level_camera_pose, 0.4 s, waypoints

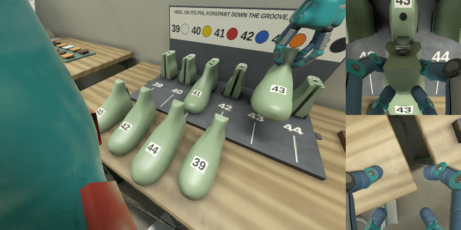R 443 87 -142, 25 95 19, -14 23 -96, 65, tips 0 -40 123, 39 0 123, 0 39 123, -39 0 123. L 303 119 340, 3 100 7, 97 -5 23, 35, tips 0 26 122, 28 0 122, 0 -23 122, -23 0 122. Base. Head 51 43. Camera 312, 0 68 73, 100 0 0
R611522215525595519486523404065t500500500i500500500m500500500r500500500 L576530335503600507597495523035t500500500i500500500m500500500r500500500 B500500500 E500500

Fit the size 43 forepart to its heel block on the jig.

R611522214525595519486523404066 L576538335503600507597495523021t500473484i461500474m501535474r534499477
